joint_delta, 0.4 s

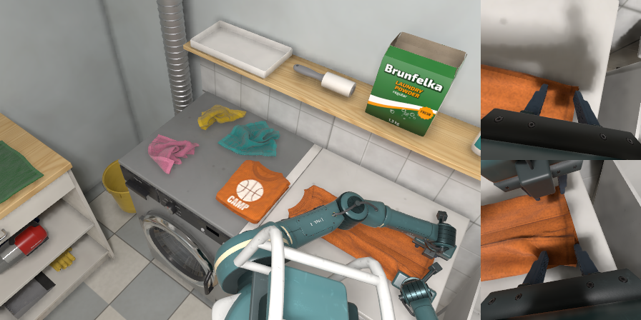R joints 78 -6 -105 63 -124 45 50, 561 160 874, 49 36 -80, 59 -80 0, 50. L joints 82 18 -104 43 -105 63 71, 679 248 874, 31 23 -92, 60 -80 1, 50. Torso joints 428. Base. Camera -99 -156 1998, 19 64 -75, 96 -28 1

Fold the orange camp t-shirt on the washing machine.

R498499499498499499500500 L497498500496499497499500 B500500500
